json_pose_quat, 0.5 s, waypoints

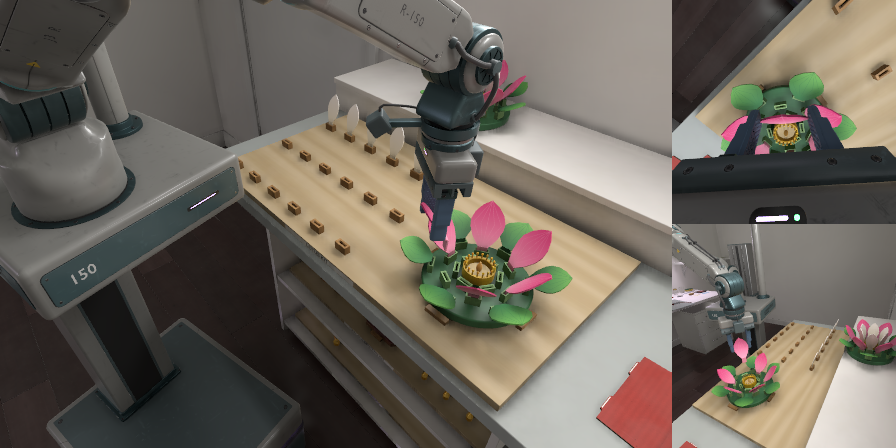R 494 281 157, -1 -3 -100, -66 75 -1, 52. Base. Camera 689 -186 549, -48 61 -63, 79 61 -2
{"arm": {"position": [0.494, 0.281, 0.157], "rotation": [0.009, 0.350, -0.936, 0.011], "gripper": 0.052}, "base": [0.000, 0.000, 0.000]}

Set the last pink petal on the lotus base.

{"arm": {"position": [0.507, 0.274, 0.117], "rotation": [0.010, 0.402, -0.915, 0.011], "gripper": 0.050}}
